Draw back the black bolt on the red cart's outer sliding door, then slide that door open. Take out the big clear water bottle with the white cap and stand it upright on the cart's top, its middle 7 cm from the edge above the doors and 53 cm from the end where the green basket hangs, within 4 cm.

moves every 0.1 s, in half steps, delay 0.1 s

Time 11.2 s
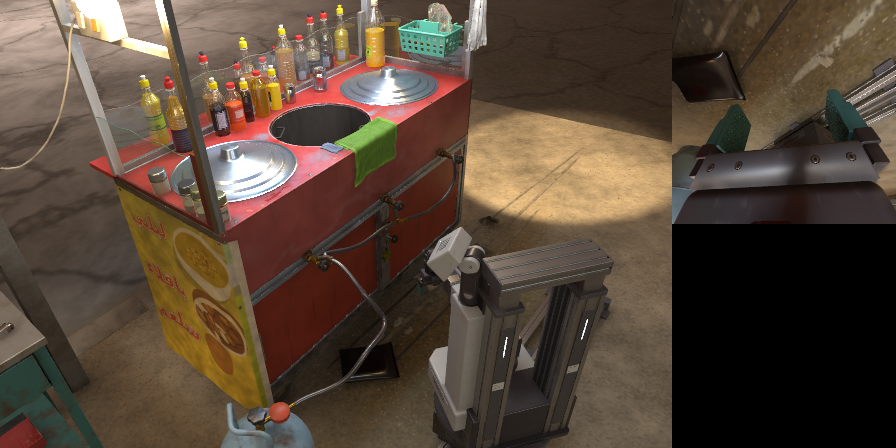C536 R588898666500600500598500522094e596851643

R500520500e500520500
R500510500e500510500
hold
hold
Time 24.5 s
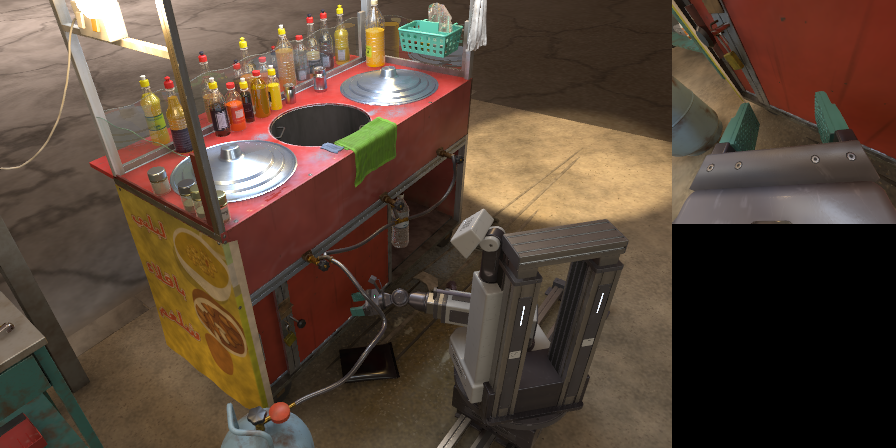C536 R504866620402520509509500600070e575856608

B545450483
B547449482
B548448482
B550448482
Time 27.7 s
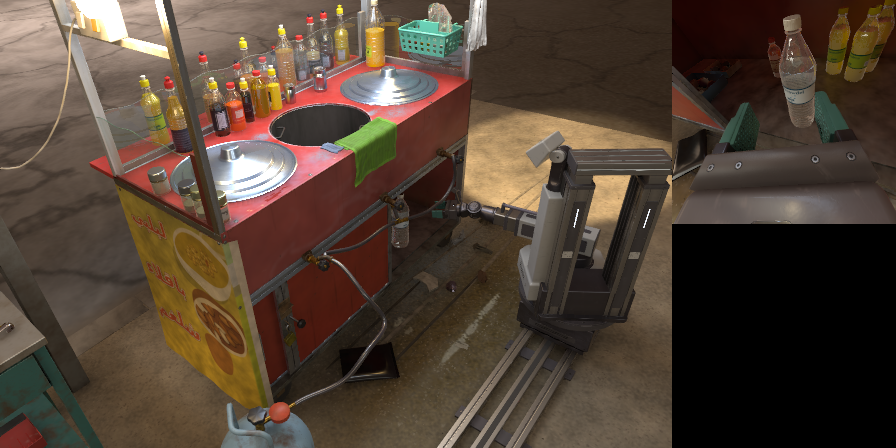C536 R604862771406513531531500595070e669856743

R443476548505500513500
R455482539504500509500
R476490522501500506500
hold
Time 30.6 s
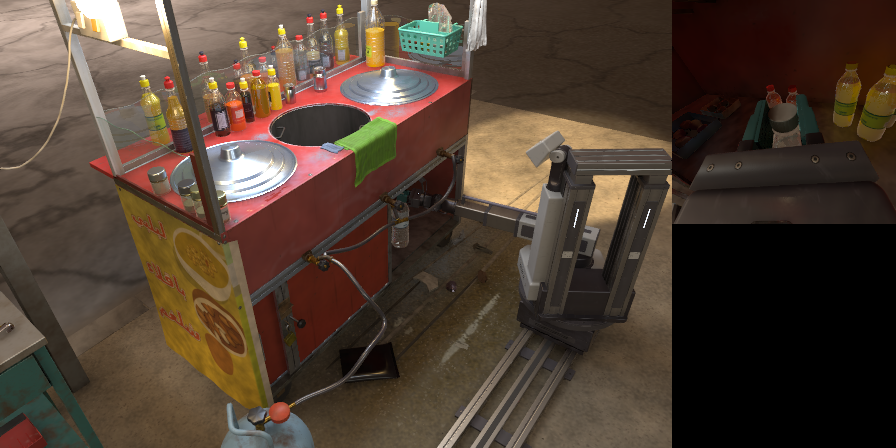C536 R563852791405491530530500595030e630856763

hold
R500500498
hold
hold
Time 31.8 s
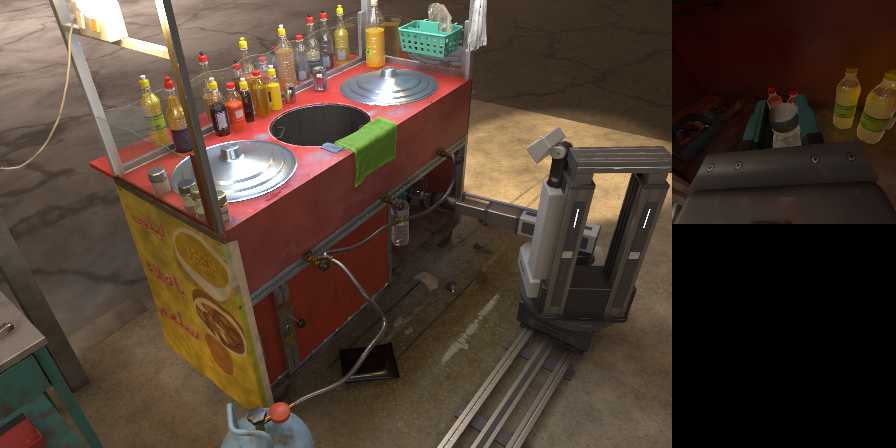C536 R562848791405492530530500595030e630852763

R500496500500500502500
hold
R505496497
R516498490
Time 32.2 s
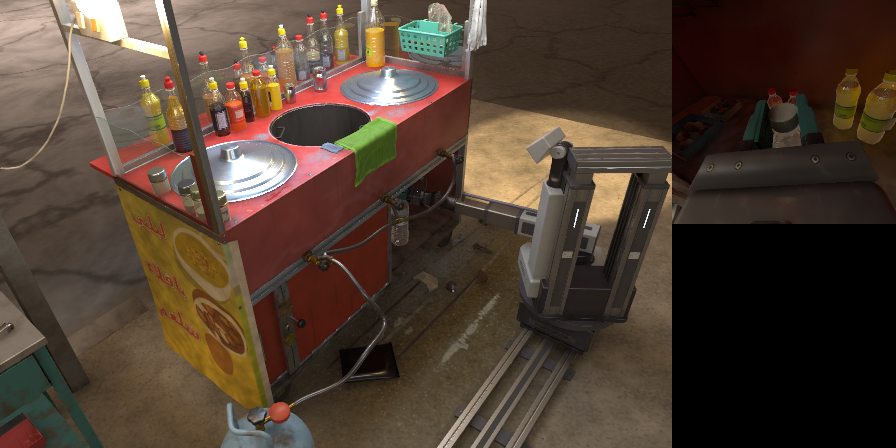C536 R562848791405491530530501595030e630852763

R531498483
R547498471
R563498459
R579498449
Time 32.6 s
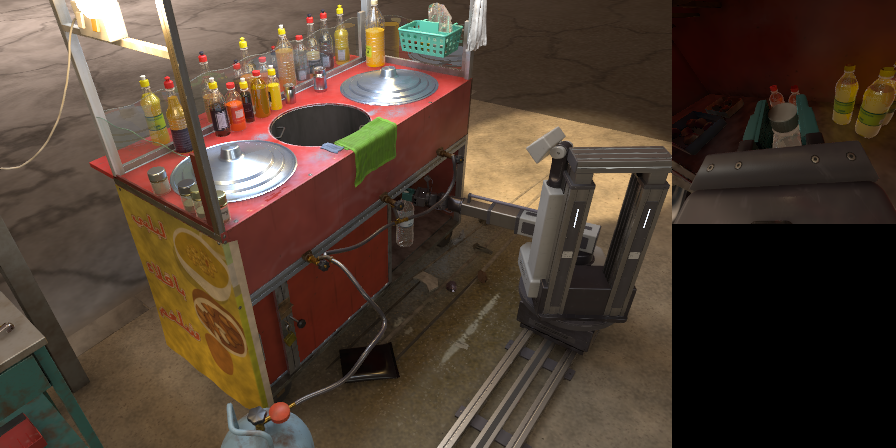C536 R570848786405491530530500595030e636852759

R589498441
R590498435
R587496429500496502500
R579496423500494502500
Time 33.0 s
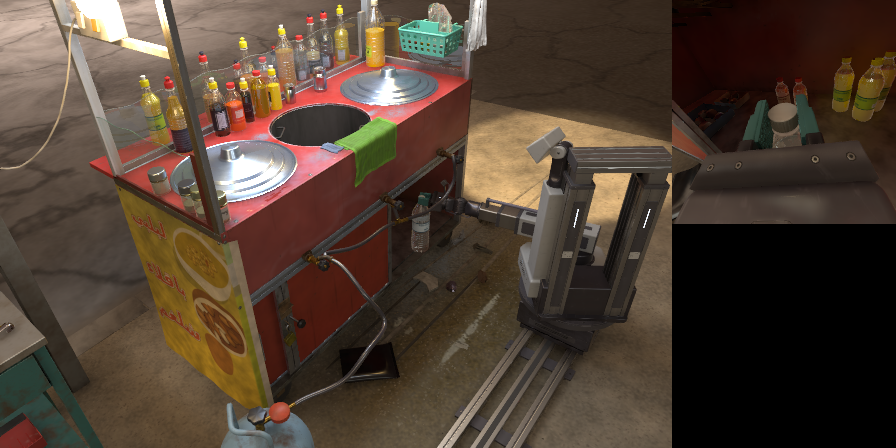C536 R589848773405491530530500595030e654852747

R566496413500492502500
R545498402500488502500
R525496392500484502500
R503496388500482502500
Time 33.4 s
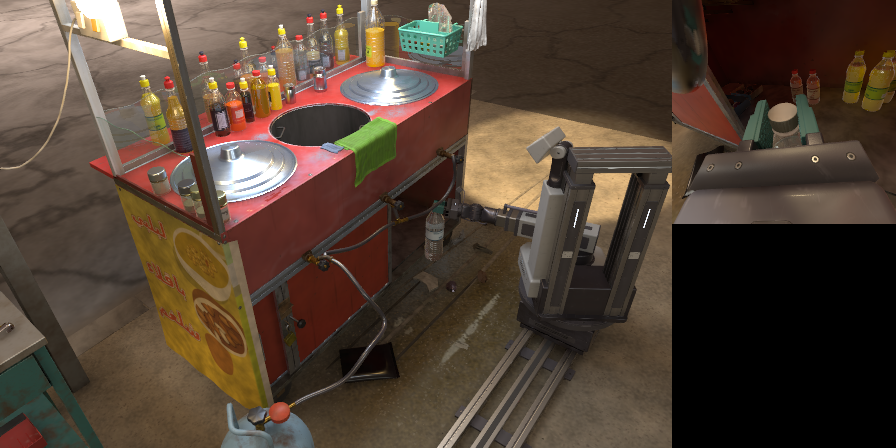C536 R601848757404491525525500597030e670852733

R489496386500480502500
R482498385500478502500
R480498384500476502500
R480498384500476502500
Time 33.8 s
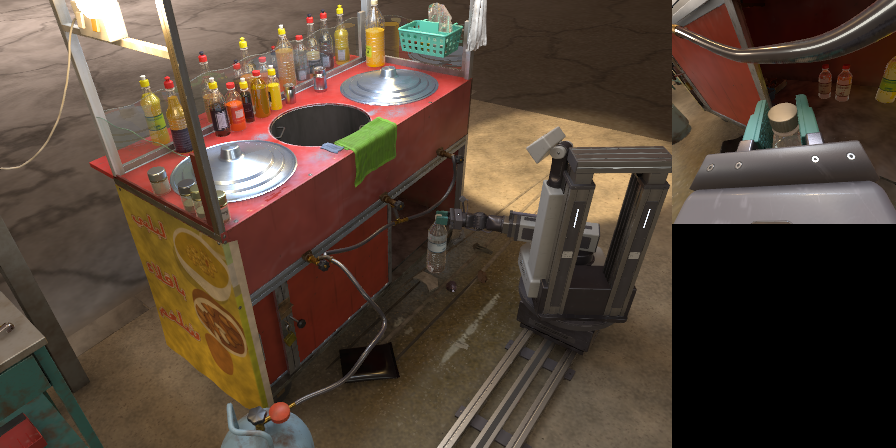C536 R600848733401491512512500599030e672852718

R481498389500476502500
R487498405500480502500
R491498426500484502500
R493498444502488502500
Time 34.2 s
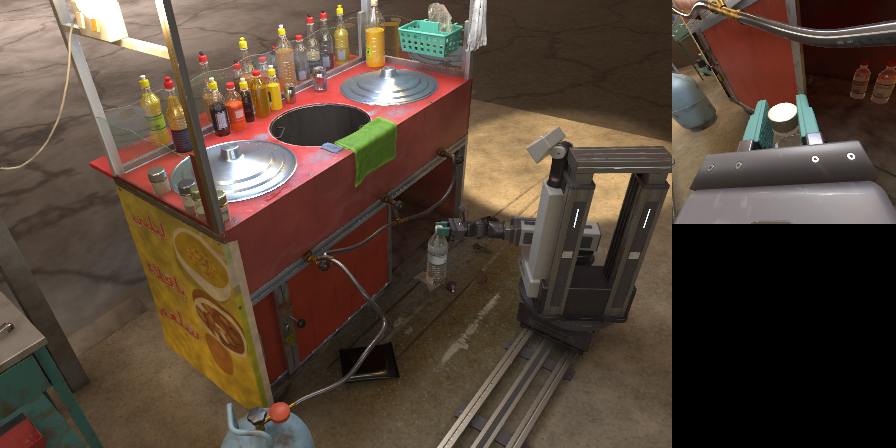C536 R597847710400491497497501600030e670852707

R494498464500492502500
R496498482
hold
hold
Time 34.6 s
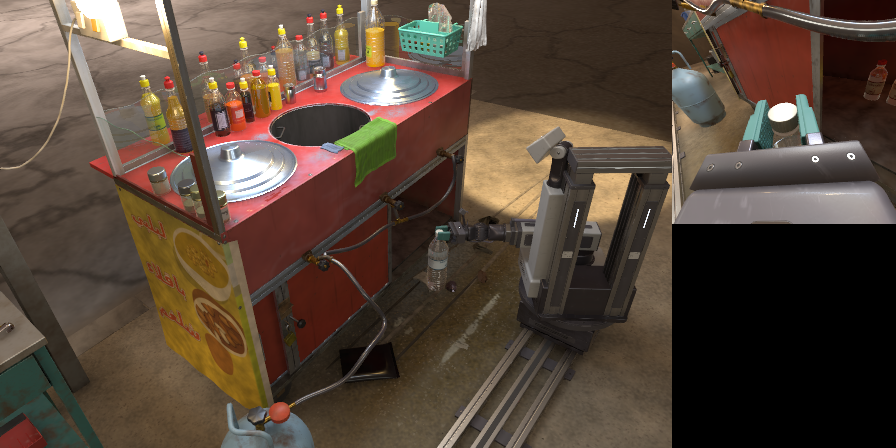C536 R596847702401491491491501600030e670852703

hold
hold
R500496500
R500490500
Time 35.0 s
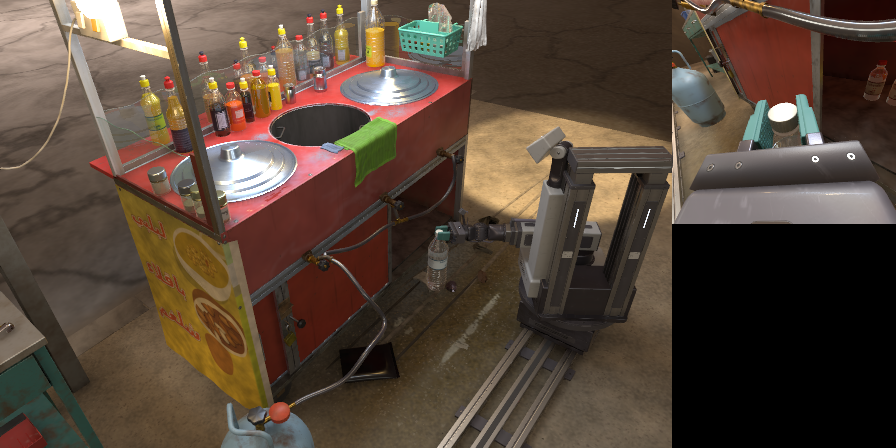C536 R596847702401491491491500600030e669852703

R500482500e500488500
R500476500e500480500
R500470500e500472500
R500462500e500466500
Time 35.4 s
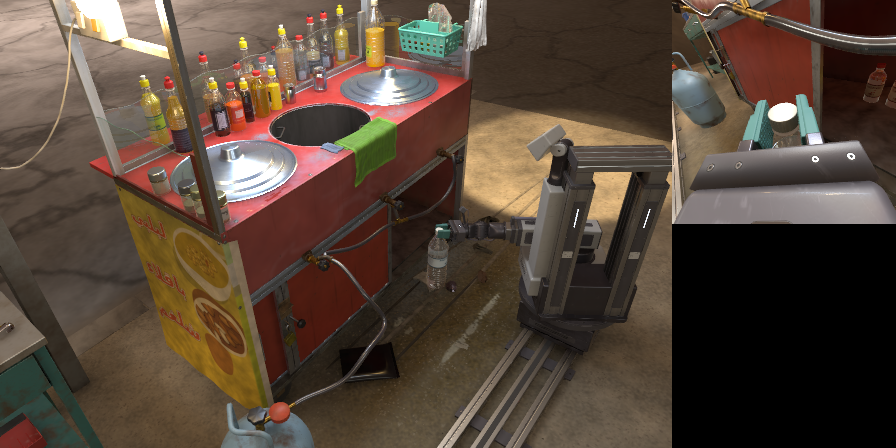C536 R596844702401490491491500600030e669849703

R500456500e500460500
R500450500e500458500
R500444500e500456500
R500438500e500454500
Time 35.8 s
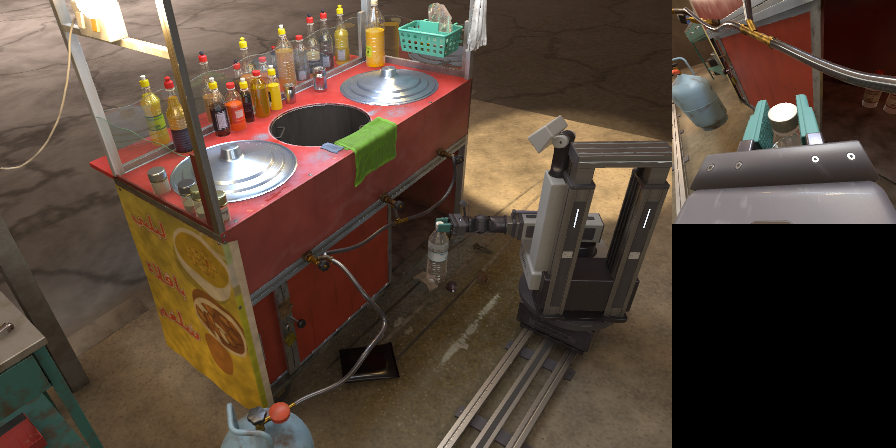C536 R596835702401490491491501600030e669841703

R500442500e500456500
R502446500e500456502
R502446500e500456502
R500446502e500456502
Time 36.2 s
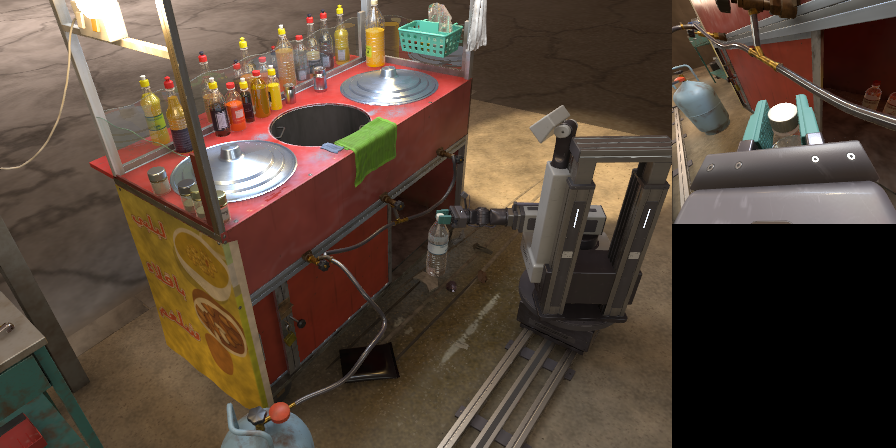C536 R596824702401489491491500600030e669831703

R500444502e498456502
R500444500e498454500
R500444500e500456500
R500446500e498454500
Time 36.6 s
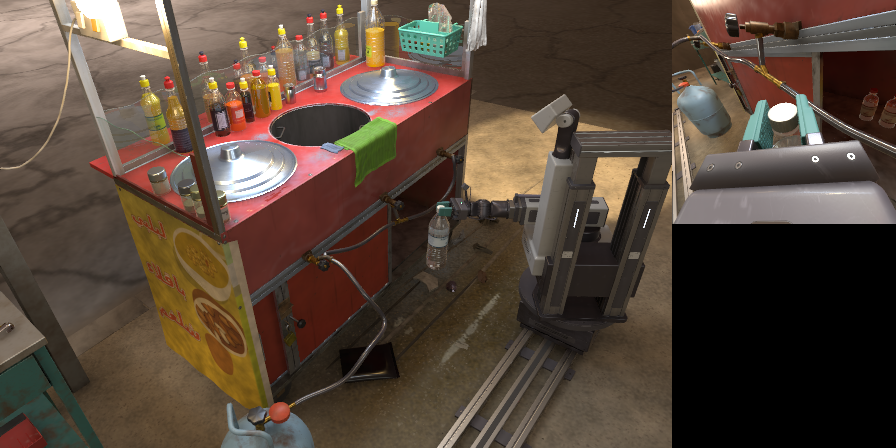C536 R596814702401489491491500600030e669821703

R500444500e500454500
R500444500e500456500
R500444500e500456500
R500446500e500454502
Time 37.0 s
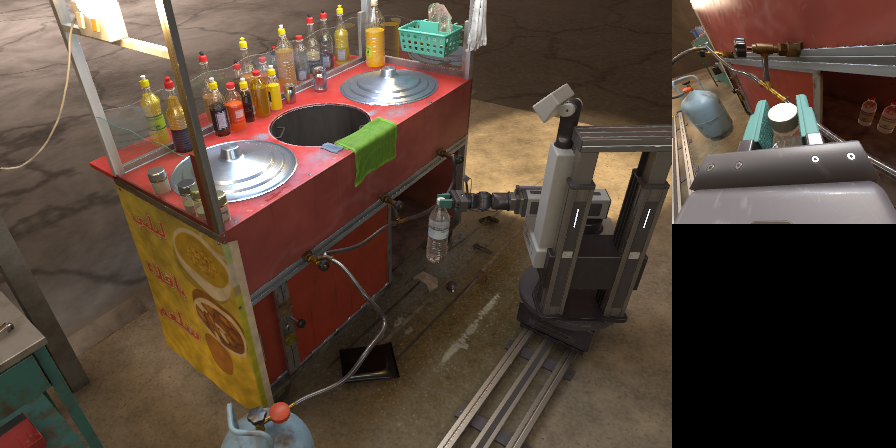C536 R596804702401488491491501600030e669811703

R500446500e500456502
R502446502e500456502
R502444502e500456502
R500444500e500456500
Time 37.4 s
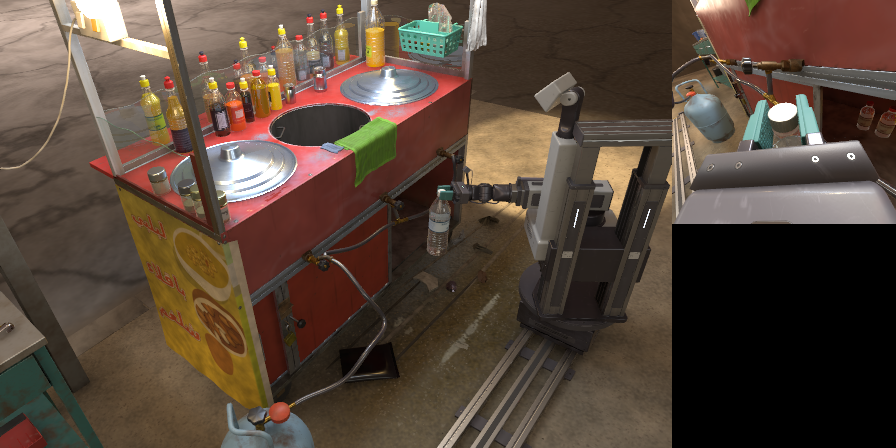C536 R596795702401489491491500600030e669801703

R500448500e498456500
R500448500e500456500
R500448500e500456500
R500444500e498456500
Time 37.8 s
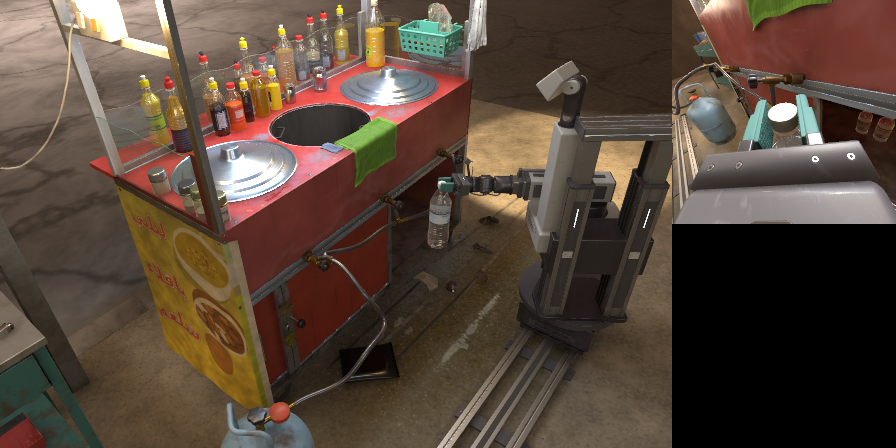C536 R596784702401489491491500600030e669791703

R500444500e500456500
R500446500e500456500
R502446500e500456500
R502446502e500456502
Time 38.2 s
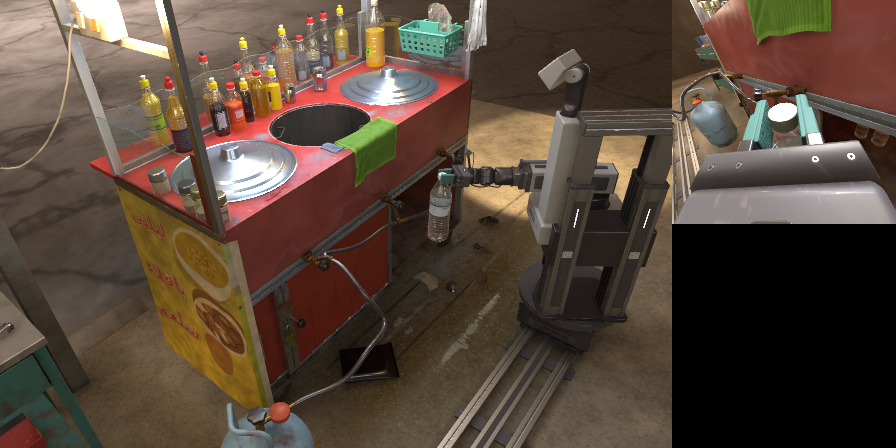C536 R596774702401489491491500600030e669781703

R500446502e500454502
R500444500e498456500
R500444500e498454500
R500446500e500456500
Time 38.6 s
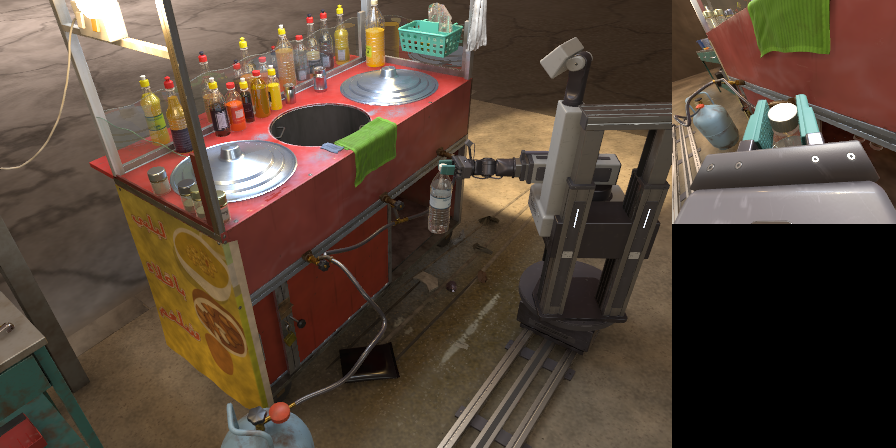C536 R596765702401489491491500600030e669771703

R500446500e500456500
R502446500e500456500
R502452500e500456500
R500458500e500456502
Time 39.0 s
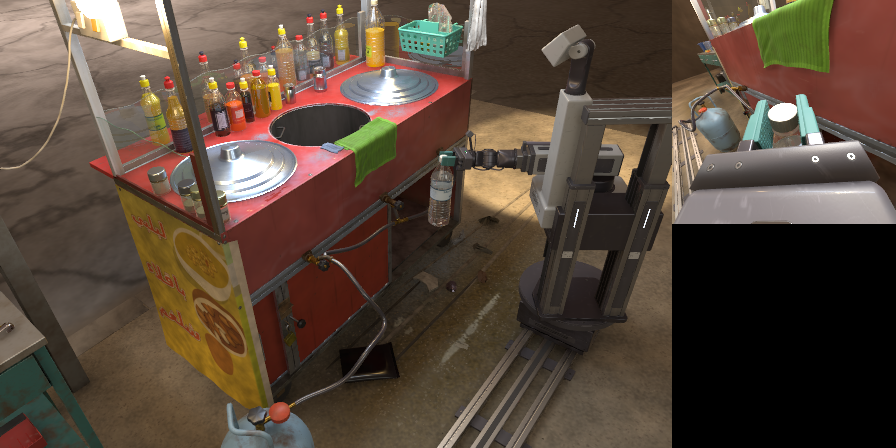C536 R596754702401489491491500600030e669761703

R500466500e500464502
R500474502e500476502
R500484502e500488502
R500490500
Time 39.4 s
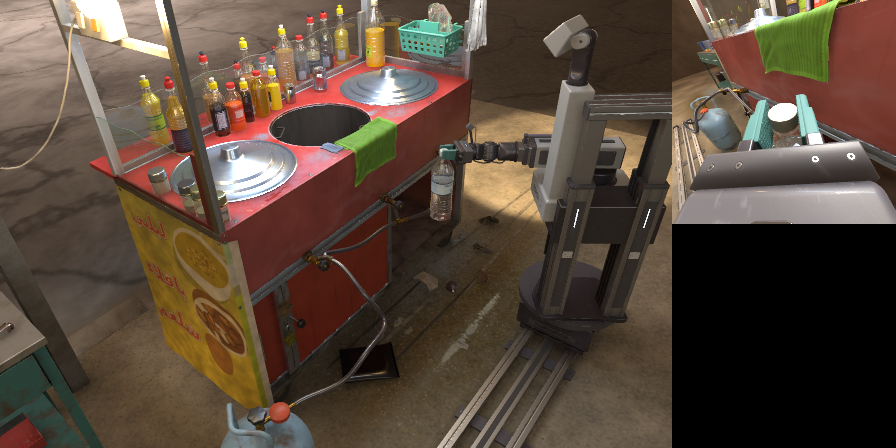C536 R596748702401491491491500600030e669753703

hold
hold
hold
R502494500
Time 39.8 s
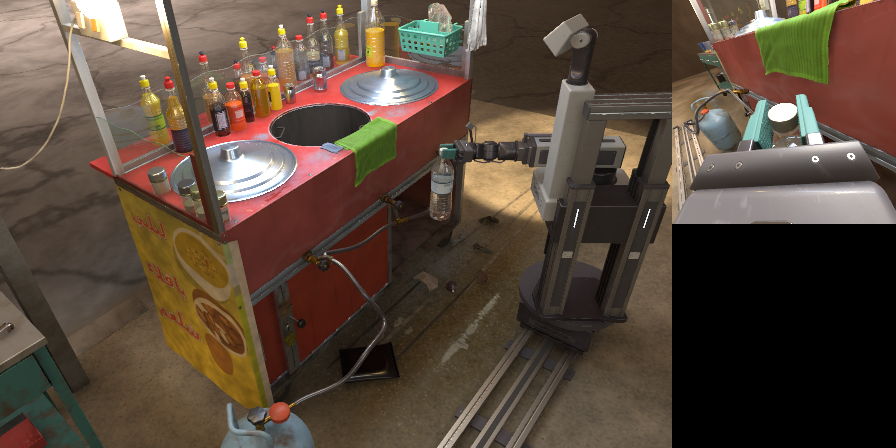C536 R596748702401490491491500600030e669752703

R502490500
R500484500
R500478500e498482502
R500470502e500476502
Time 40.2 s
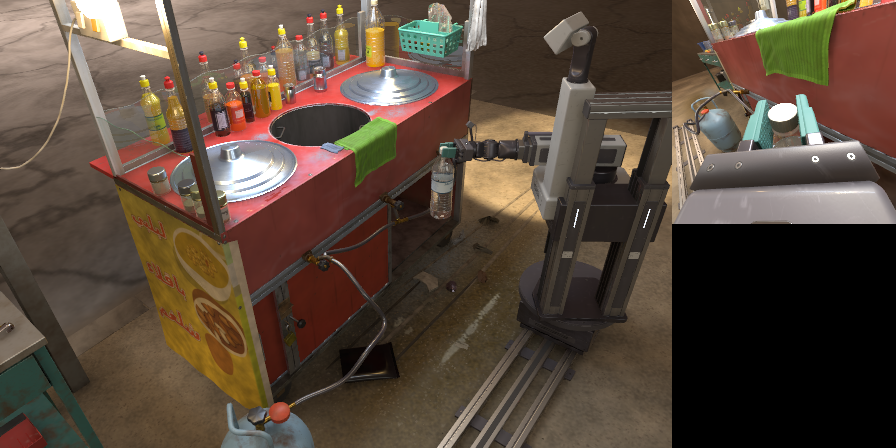C536 R596746702401491491491500600030e669751703

R502464502e500468502
R502460500e500462500
R500452500e500458500
R500446500e498456500
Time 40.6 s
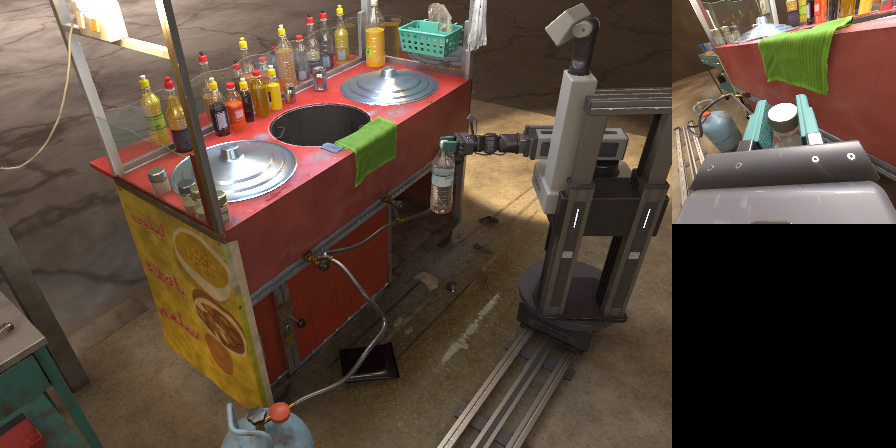C536 R596738702401490491491500600030e669744703

R500440500e498456500
R502440500e500454500
R502444500e500456500
R500446500e500456500
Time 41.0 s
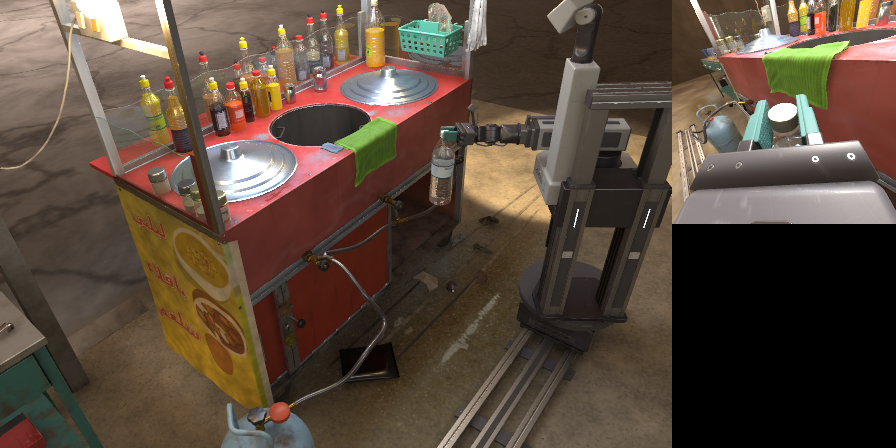C536 R596729702401489491491500600030e669734703

R500444500e498456500
R500446500e500456500
R502446500e500456500
R502446500e500456500
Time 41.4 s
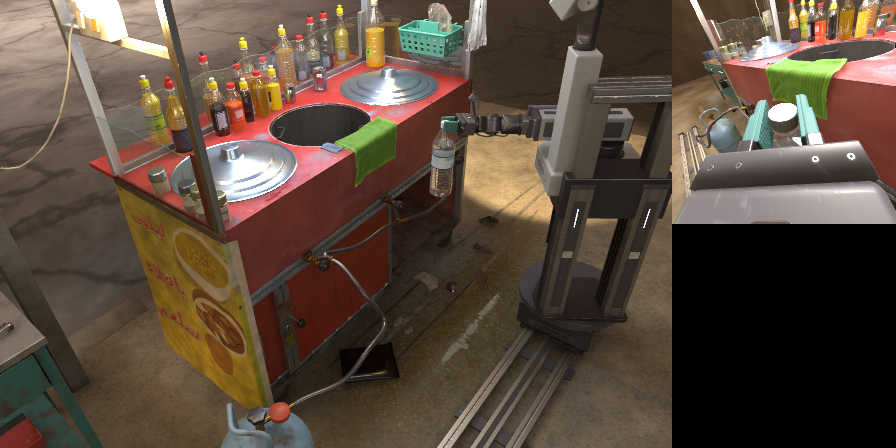C536 R596717702401489491491500600030e669724703

R502446500e500456502
R500446502e498456502
R500444502e498456502
R500444500e498456500
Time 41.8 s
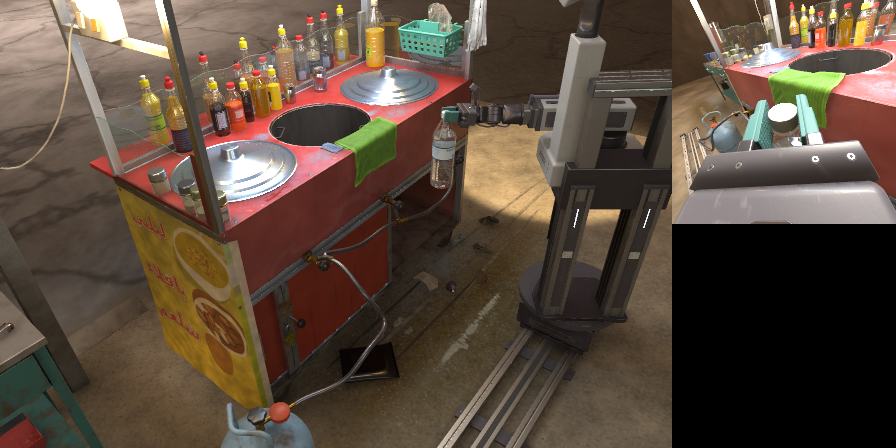C536 R596707702401489491491500600030e669714703

R502444500e500456500
R502448500e500456500
R500446500e500456500
R500446500e498454500
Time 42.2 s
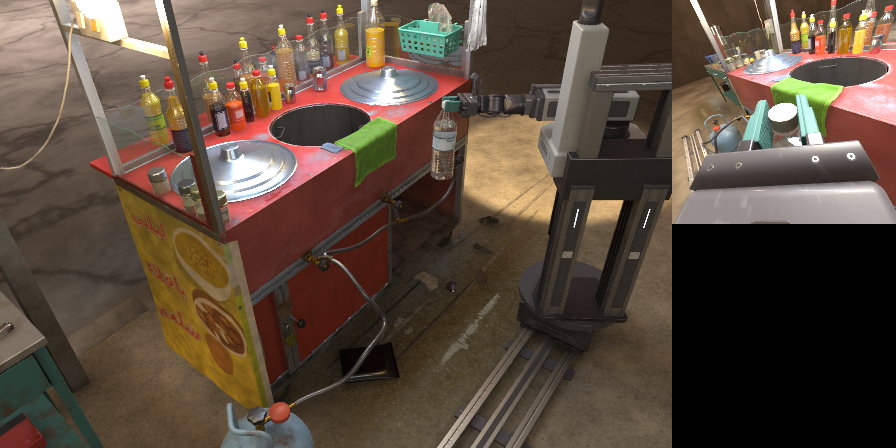C536 R596697702401489491491500600030e669704703

R500444500e498456500
R502444500e500456502
R502444500e500456500
R502446502e500456502
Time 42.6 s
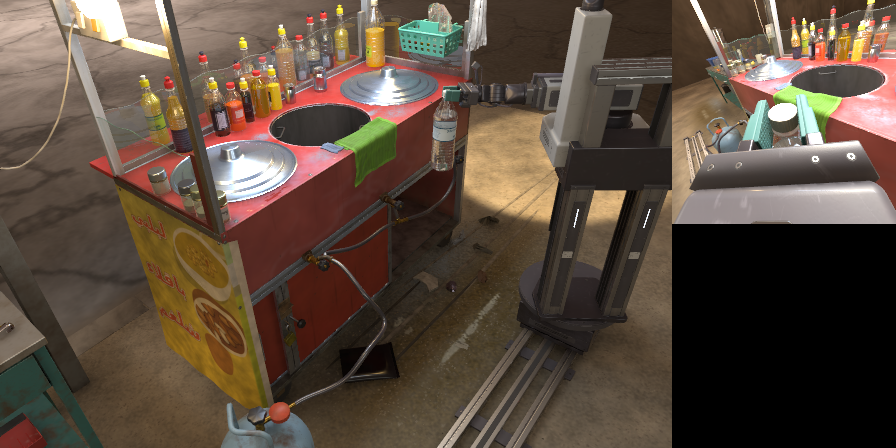C536 R596687702401488491491500600030e669694703

R500446502e498456502
R500446500e498456500
R500448500e500456500
R502446500e500456500
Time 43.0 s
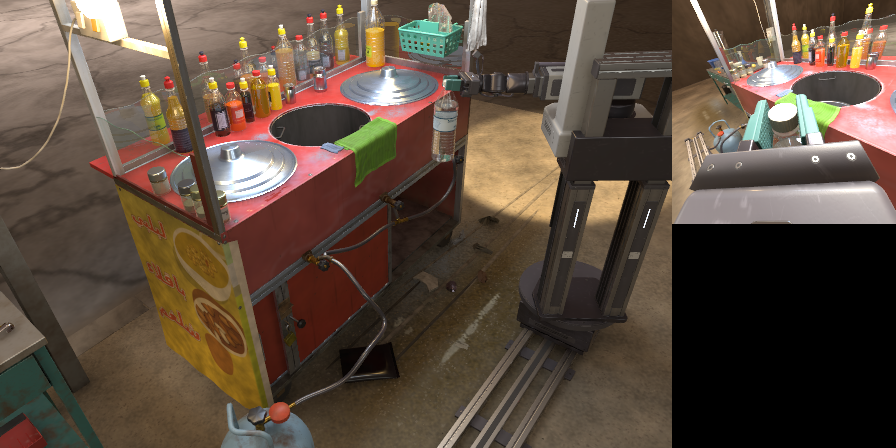C536 R596677702401489491491500600030e669684703

R502444500e500454500
R502444500e500456500
R500448500e498456500
R500446500e498456502
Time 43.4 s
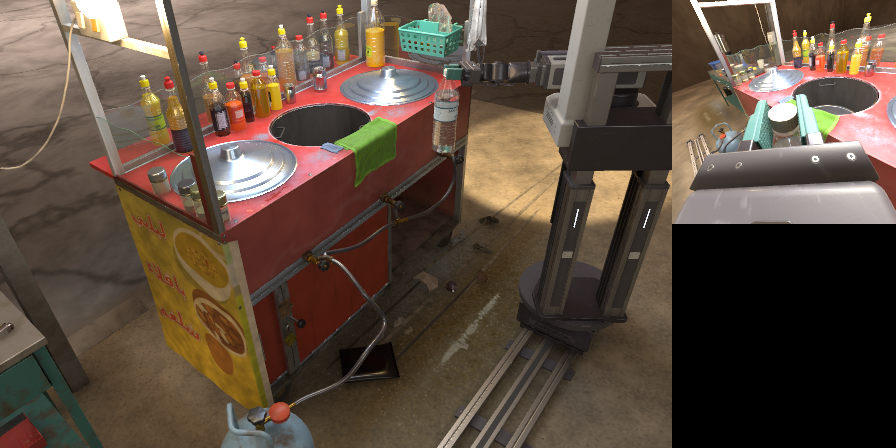C536 R596667702401488491491500600030e669674703

R502444502e498456502
R502444502e500456502
R500448500e498456500
R500450500e498454500
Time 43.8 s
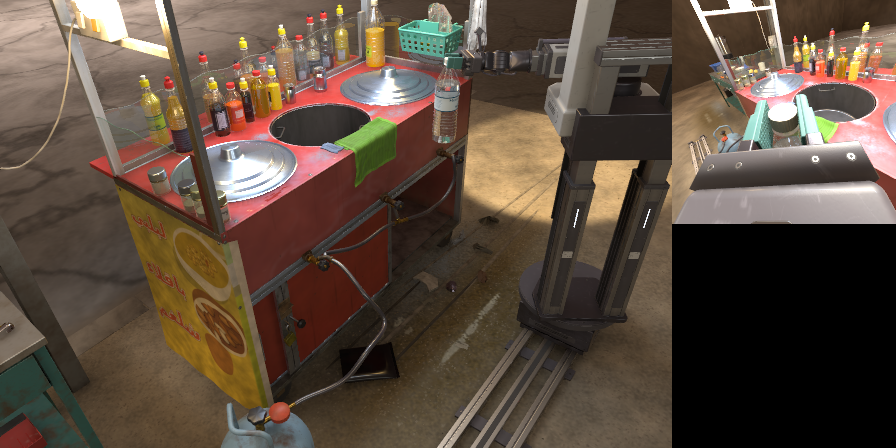C536 R596659702401488491491500600030e669664703

R502456500e500456500
R502464500e500462500
R502472500e500472500
R500480500e500484500
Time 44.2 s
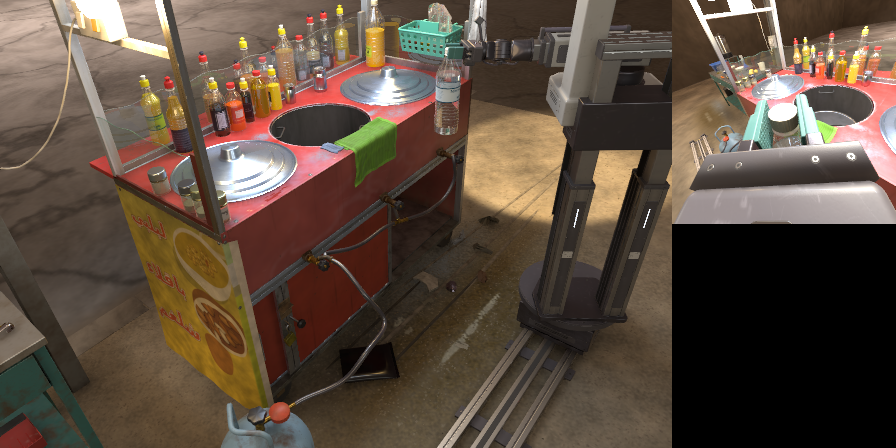C536 R596649702401491491491500600030e669655703

R500488500
hold
hold
hold
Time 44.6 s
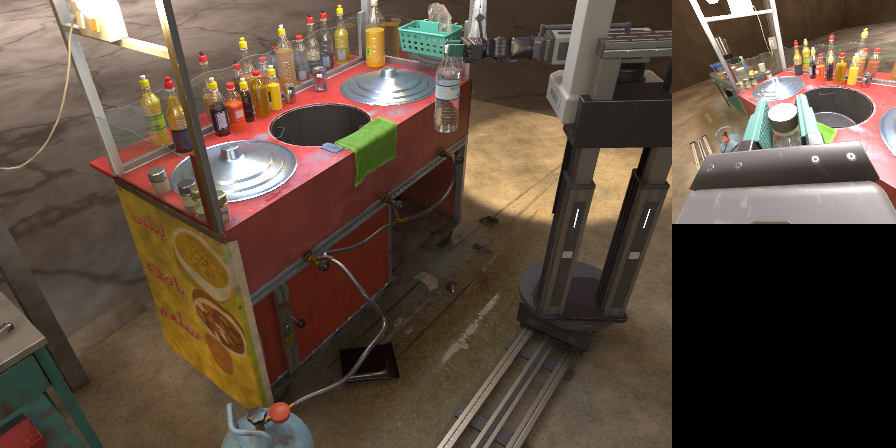C536 R596648702401490491491500600030e669652703

hold
R492496510
R478496519500502500500
R462496533500506500500
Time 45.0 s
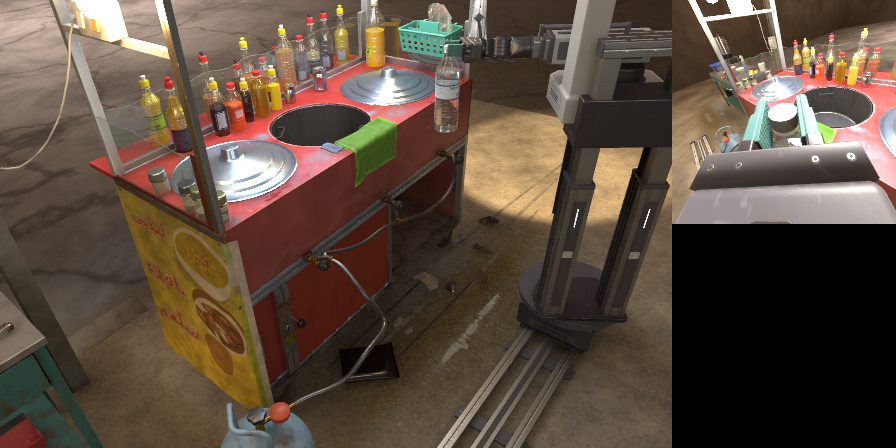C536 R595648703401491491491501600030e669652703

R450498542500506502500
R437498557500508502500
R430498571500510500500
R425498578500510500500
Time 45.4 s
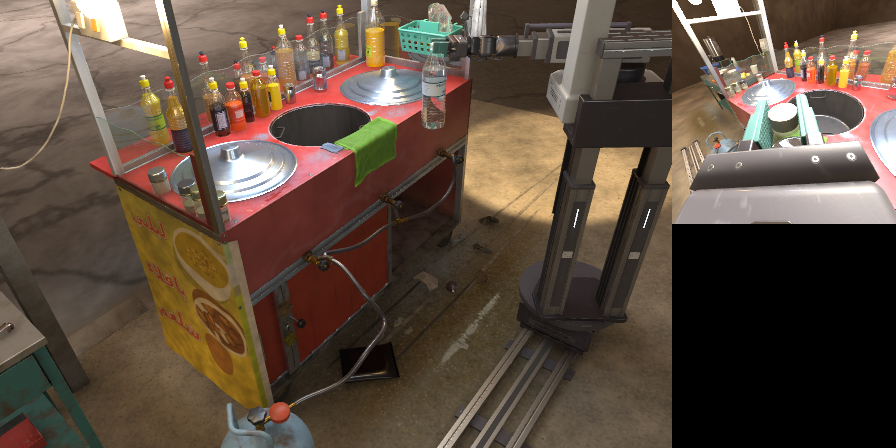C536 R583648713401491496496500600030e658652709

R428498580500510500500
R430496581500512500500
R433496585498512500500
R435498586500510502500
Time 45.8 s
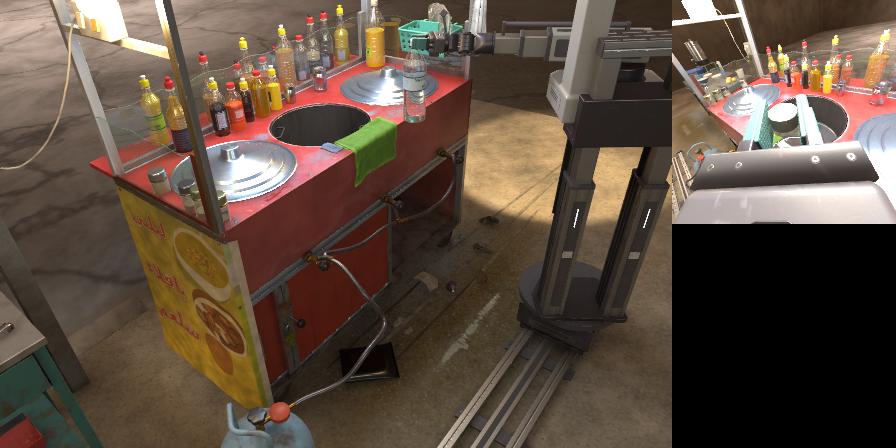C536 R567647731400491503503500600030e642652720

R439500585500510502500
R448498577500510500500
R459496563498508500500
R473498545
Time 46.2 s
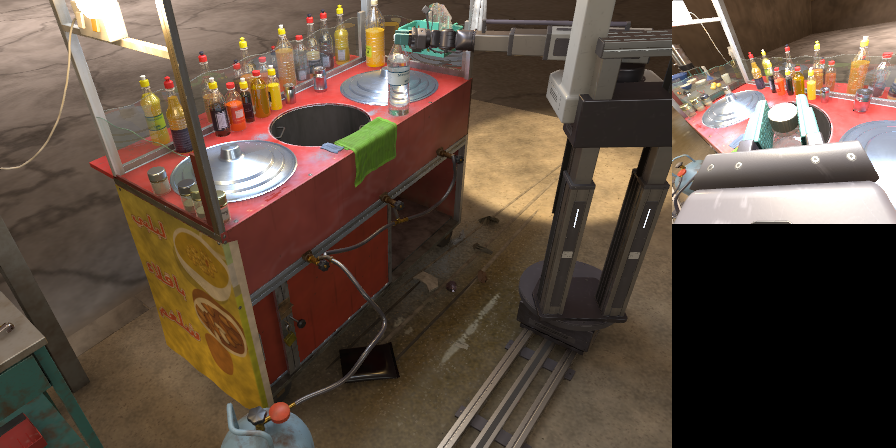C536 R554648748401491510510500599030e628652733

R484500530500504500500
R493498516
hold
hold
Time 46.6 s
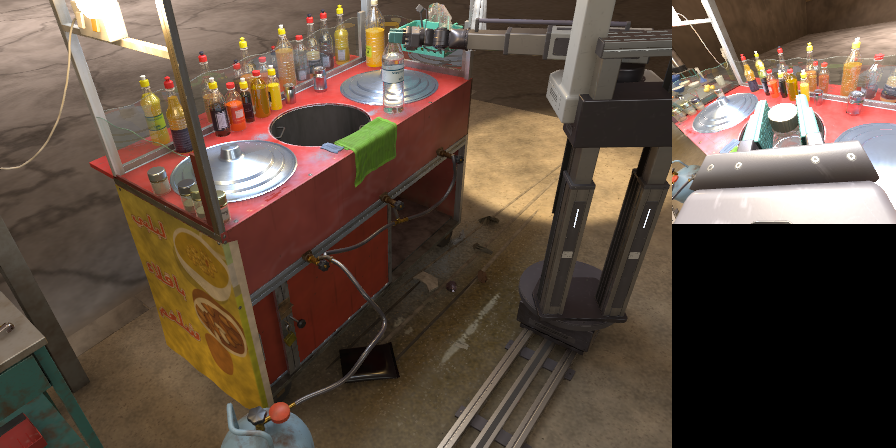C536 R551648754401491512512500599030e623652739

hold
hold
hold
R504498499
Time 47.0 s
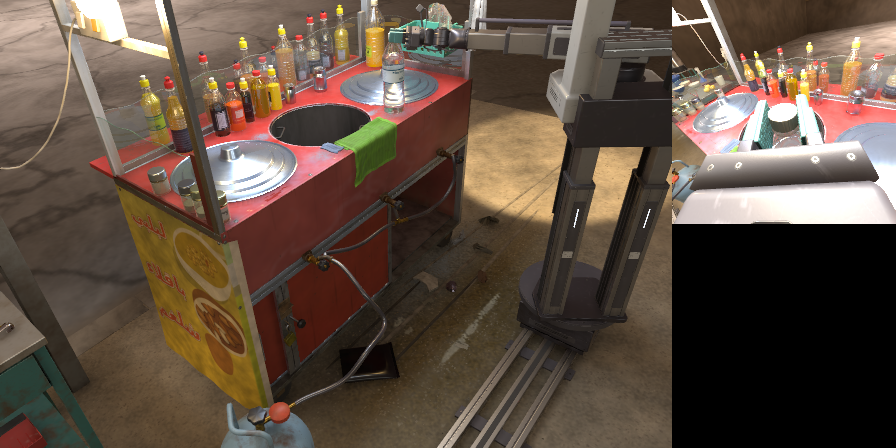C536 R551648754401491512512500599030e623652739

hold
hold
hold
R502502500e500508500
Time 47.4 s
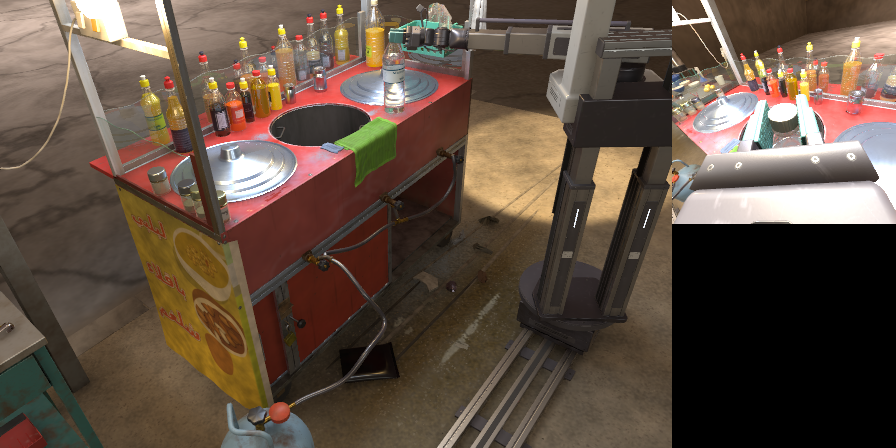C536 R551648754401491512512500599030e623652739

R502512500e500518500
R502522500e500528500
R502522500e500526500
Re500516500
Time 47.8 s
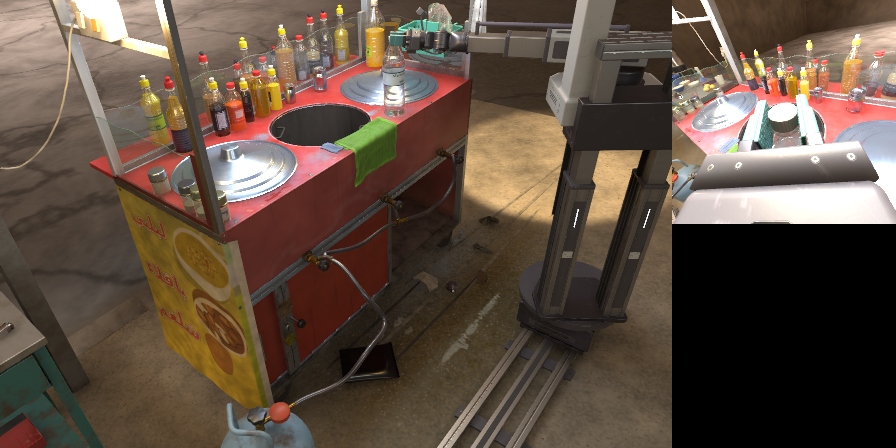C536 R551651754401491512512500599031e623655739

hold
hold
hold
R498506500500500498526
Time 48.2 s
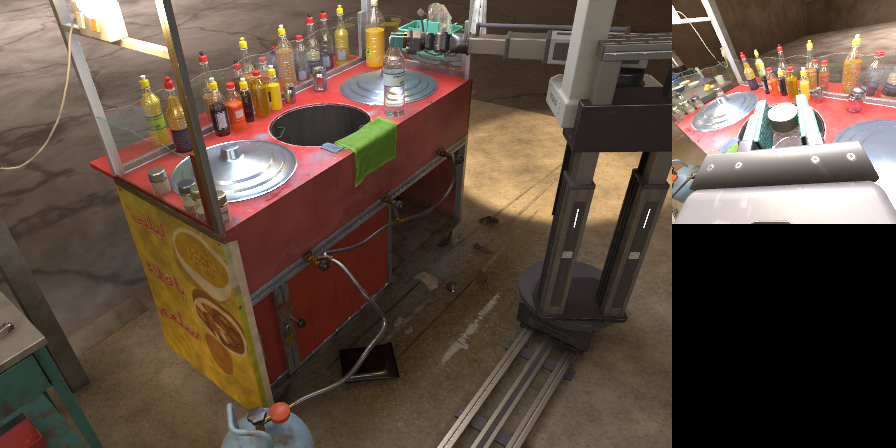C536 R552651753401490512512500599030e623656739

hold
hold
hold
hold
